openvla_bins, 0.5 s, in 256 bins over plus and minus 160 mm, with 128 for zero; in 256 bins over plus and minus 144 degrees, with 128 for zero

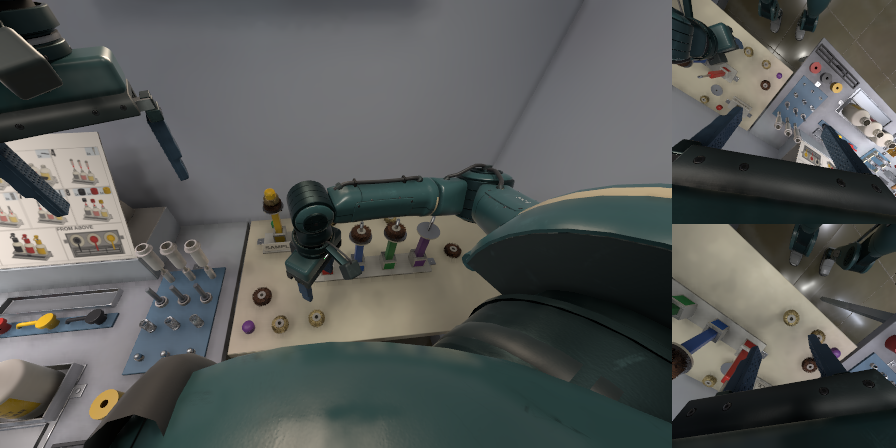R -37 118 512, 0 68 73, -51 63 -58, 66. L -242 -45 279, 0 68 73, -85 38 -35, 110. Base. Head -31 47. Camera 622, 0 -68 -73

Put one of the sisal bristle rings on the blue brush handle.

120 175 163 128 128 127 152 128 128 128 128 128 128 255 128 128 128 128 128
